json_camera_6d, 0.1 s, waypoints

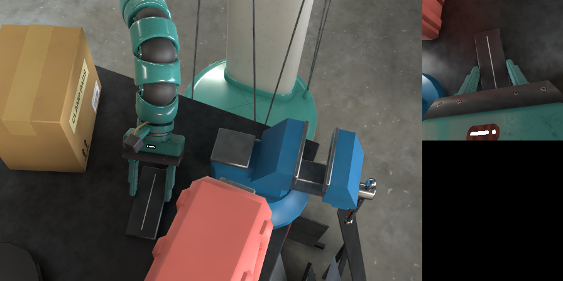R -120 102 1041, -11 93 36, -98 -15 9, 60. Camera 973, -1 -49 -87
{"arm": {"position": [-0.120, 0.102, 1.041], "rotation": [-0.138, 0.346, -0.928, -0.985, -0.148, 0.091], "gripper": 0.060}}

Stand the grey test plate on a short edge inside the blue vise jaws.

{"arm": {"position": [-0.104, 0.055, 0.970], "rotation": [-0.229, 0.424, -0.876, -0.973, -0.102, 0.205], "gripper": 0.050}}
